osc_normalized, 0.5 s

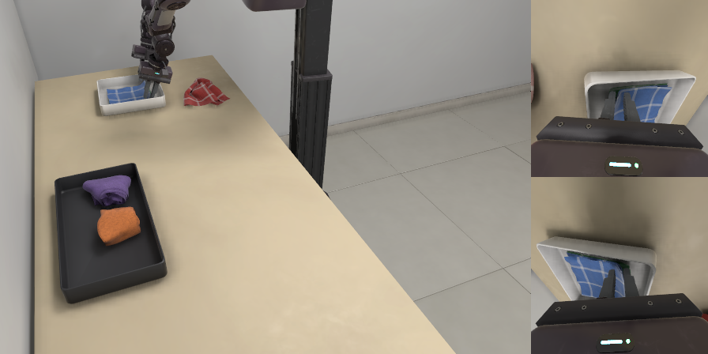R 506 -213 42, 29 30 -91, -92 -18 -35, 14. L 487 -64 40, 36 -8 -93, 93 14 35, 14. Base. Camera 388 1526 803, -17 -79 -60, -98 21 0

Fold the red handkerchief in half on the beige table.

[-0.063, -0.005, 0.113, -0.017, 0.181, -0.002, 0.74, -0.059, -0.006, 0.125, -0.020, 0.180, 0.000, 0.69, 0.000, 0.000, 0.000]
